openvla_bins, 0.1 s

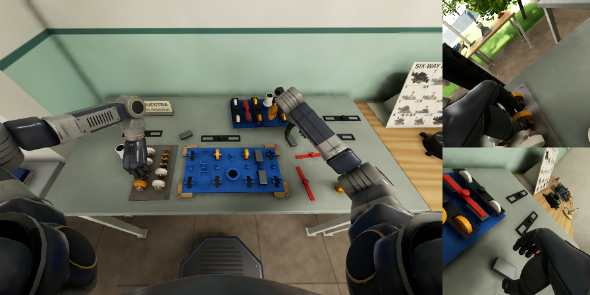R 317 -61 710, 0 57 82, 97 -21 15, 55, tips 15 12 124, 22 82 126, 4 81 125, -12 82 122, -28 84 110. L -303 84 622, 0 58 82, 3 -82 58, 9, tips 15 -34 124, 21 -58 126, 4 -58 126, -13 -52 121, -28 -53 109. Base. Head 0 55. Camera 1446, 0 -57 -82

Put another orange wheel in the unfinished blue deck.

128 128 128 128 128 128 146 128 128 128 128 128 128 128 128 128 128 128 128 128 128 128 128 125 124 128 128 128 0 128 129 128 128 128 128 128 128 128 128 128 128 128 128 128 128 128 128 128 128
